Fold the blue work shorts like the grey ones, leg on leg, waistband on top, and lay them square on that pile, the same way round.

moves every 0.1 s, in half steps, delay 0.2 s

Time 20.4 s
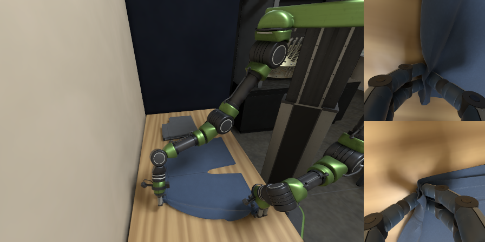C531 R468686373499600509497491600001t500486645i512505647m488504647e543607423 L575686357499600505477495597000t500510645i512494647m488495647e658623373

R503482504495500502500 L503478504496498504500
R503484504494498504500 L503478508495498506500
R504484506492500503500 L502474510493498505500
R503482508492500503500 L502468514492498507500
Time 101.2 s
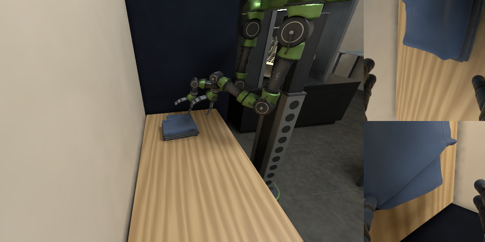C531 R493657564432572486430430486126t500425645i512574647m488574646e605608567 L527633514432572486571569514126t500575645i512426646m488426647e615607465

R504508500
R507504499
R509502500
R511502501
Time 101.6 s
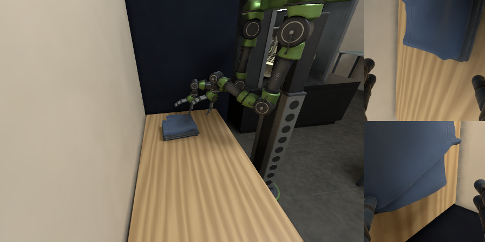C531 R493660564432572486430430486126t500425645i512574647m488574646e606608567 L527633514432572486571569514126t500575645i512426646m488426647e615607465

R511500501
R511500501
hold
hold
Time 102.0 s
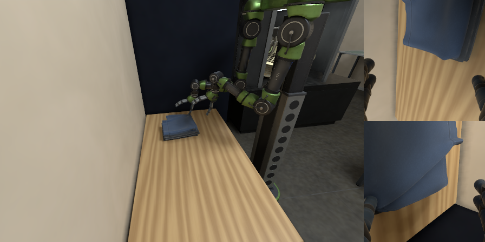C531 R495661564432572486430430486126t500425646i512574647m488574646e607608567 L527633514432572486571569514126t500575645i512426646m488426647e615607465

R504498500
hold
hold
hold
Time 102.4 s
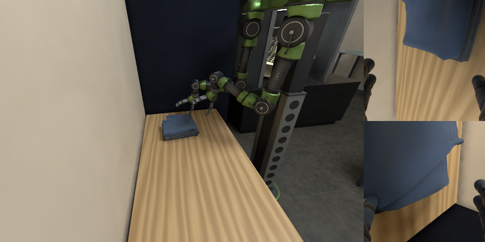C531 R495661564432572486430430486126t500425646i512574647m488574646e608608567 L527633514432572486571569514126t500575645i512426646m488426647e615607465

R503494499t500499499
R504488500
R504480500
R504474500
R507468499
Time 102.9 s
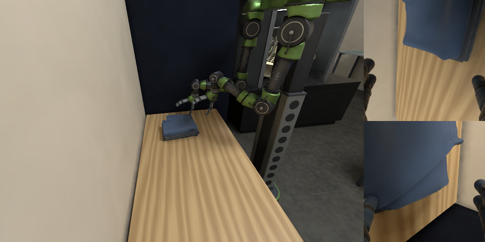C531 R496660564432572486430430486126t500426646i512574647m488574646e608608567 L527633514432572486571569514126t500575645i512426646m488426647e615607465

R507462499t500499500
R507462499
R507464499
R509470500t500501500
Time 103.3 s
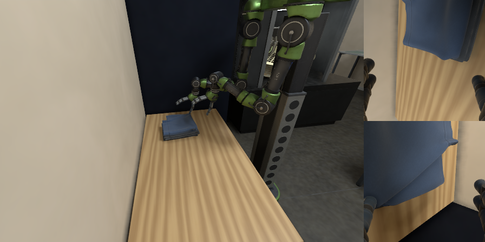C531 R496655565432572487430430486126t500424645i512574647m488574646e608608567 L527633514432572486571569514126t500575645i512426646m488426647e615607465

R511472501
R514474503
R517474502
R519476503
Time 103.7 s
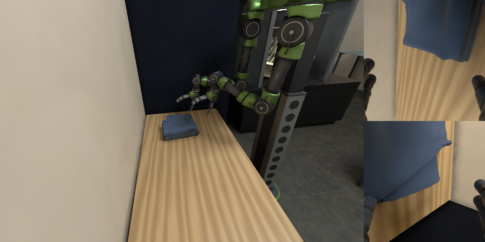C531 R497651565432572487430430486126t500425645i512574647m488574646e609608567 L527633514432572486571569514126t500575645i512426646m488426647e615607465

R521476502
R523478503
R526478502
R529478504
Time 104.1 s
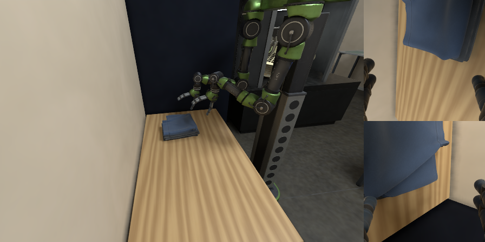C531 R500647565432572487430430486126t500425645i512574647m488574646e611608567 L527633514432572486571569514126t500575645i512426646m488426647e615607465

R531480505
R533480506
R536480505
R538480506
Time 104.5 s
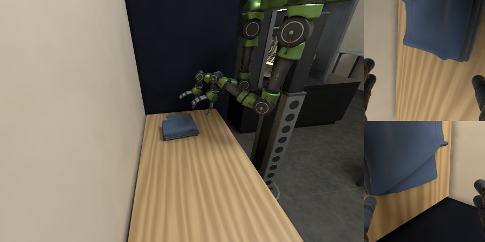C531 R504643566432572487430430486126t500425645i512574647m488574646e615608566 L527633514432572486571569514126t500575645i512426646m488426647e615607465

R539480507
R542484506
R544484507
R546484507
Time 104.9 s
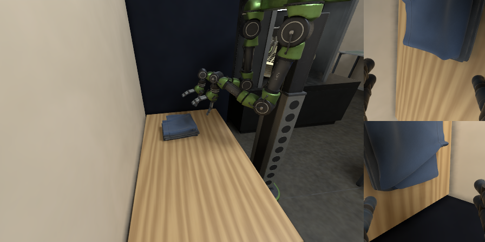C531 R510640567432572486430430486126t500425645i512574647m488574646e620608566 L527633514432572486571569514126t500575645i512426646m488426647e615607465

R544486507
R534490504
hold
hold
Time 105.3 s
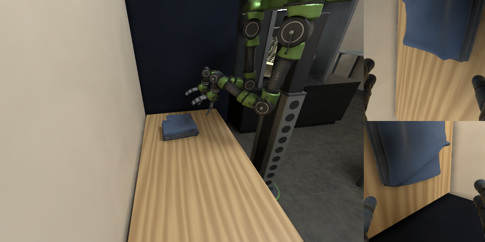C531 R517638568432572486430430486126t500425645i512574647m488574646e626607565 L527633514432572486571569514126t500575645i512426646m488426647e615607465

hold
hold
hold
hold
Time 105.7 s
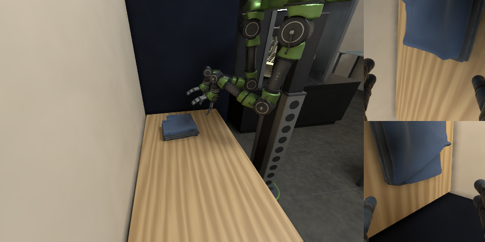C531 R519637569432572486430430486126t500425645i512574647m488574646e628607565 L527633514432572486571569514126t500575645i512426646m488426647e615607466

hold
hold
hold
hold
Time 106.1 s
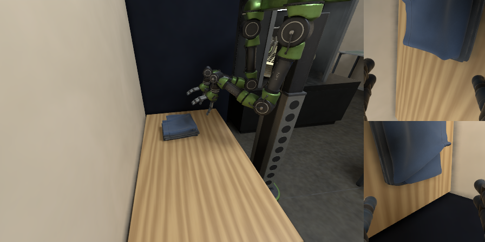C531 R519637569432572486430430486126t500425645i512574647m488574646e628607565 L527633514432572486571569514126t500575645i512426646m488426647e615607465

hold
hold
hold
hold
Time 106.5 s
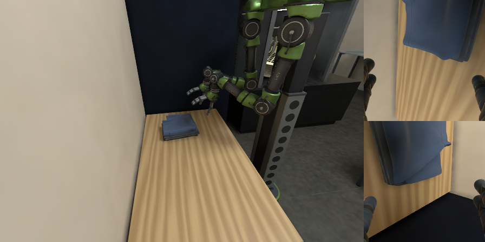C531 R519637569432572487430430486126t500425645i512574647m488574646e628607565 L527633514432572486571569514126t500575645i512426646m488426647e615607465

done
